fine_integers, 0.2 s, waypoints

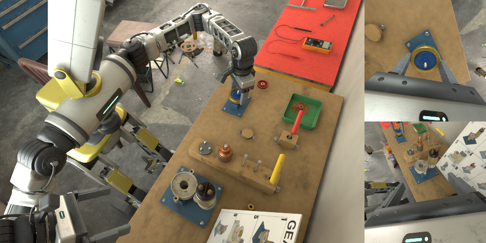R 313 -243 217, 47 67 -58, 88 -40 25, 110. L 419 312 62, 0 0 -100, -70 71 0, 70. Base. Camera 559 -257 731, -34 46 -82, 88 46 -11
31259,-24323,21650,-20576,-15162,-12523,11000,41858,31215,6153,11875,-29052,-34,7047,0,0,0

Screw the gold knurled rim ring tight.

31268,-24303,21643,-20575,-15160,-12520,11000,41873,31163,6227,11408,-29249,-36,7613,-12,-2,-3
